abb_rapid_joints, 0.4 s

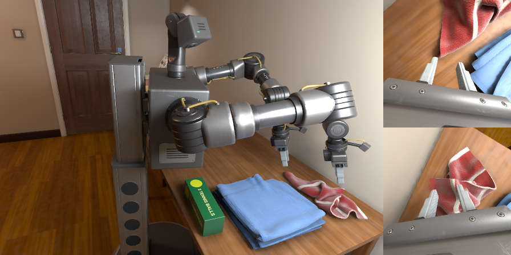R joints 105 8 -120 70 -71 4 6, 679 -177 860, 28 -19 -94, -55 -83 0, 41. L joints 107 1 -112 99 -56 -5 -28, 534 -38 850, 28 -20 -94, -60 -80 0, 41. Torso joints 623. Base. Camera -27 -786 1353, 16 90 -41, 99 -15 6
T_ROB_R: MoveAbsJ [105.1,7.6,-119.9,69.7,-71.0,3.6,5.6], vmax, fine, tool0;
T_ROB_R: g_MoveTo 40.7;
T_ROB_L: MoveAbsJ [106.6,0.8,-112.1,98.7,-56.3,-4.6,-28.4], vmax, fine, tool0;
T_ROB_L: g_MoveTo 40.6;
Set_torso [622.6];
Set_base [0.0,0.0,0.0];

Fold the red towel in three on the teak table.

T_ROB_R: MoveAbsJ [104.2,6.0,-120.4,66.6,-71.0,4.4,5.2], vmax, fine, tool0;
T_ROB_R: g_MoveTo 37.7;
T_ROB_L: MoveAbsJ [106.1,1.4,-112.5,98.2,-55.2,-4.4,-31.4], vmax, fine, tool0;
